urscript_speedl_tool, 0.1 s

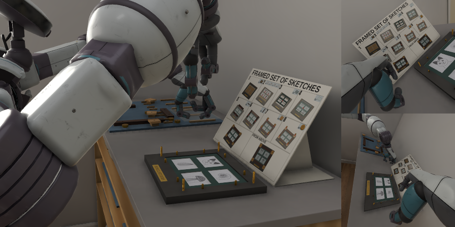R 64 133 792, 0 100 1, 38 -1 93, 43, tips 22 12 153, 23 95 141, 8 55 93. L 84 327 1248, 1 100 2, -100 1 0, 15, tips 24 -33 133, 26 -84 135, 8 -54 93. Base. Camera 427, 0 24 97, 100 0 0

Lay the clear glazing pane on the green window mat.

speedl(in_tool([0.102, 0.245, 0.101, -0.07, 0.01, 0.00]), a=5) # right
rq_move(193) # right
set_thumb([0.014, 0.047, -0.076]) # right
set_index([0.011, -0.030, 0.004]) # right
set_middle([0.000, 0.000, 0.000]) # right
speedl(in_tool([-0.237, 0.131, 0.006, 0.05, 0.09, 0.30]), a=5) # left
rq_move(222) # left
set_thumb([0.001, 0.011, 0.000]) # left
set_index([0.000, 0.000, 0.000]) # left
set_middle([0.000, 0.000, 0.000]) # left
set_base([0.000, 0.000, 0.00])
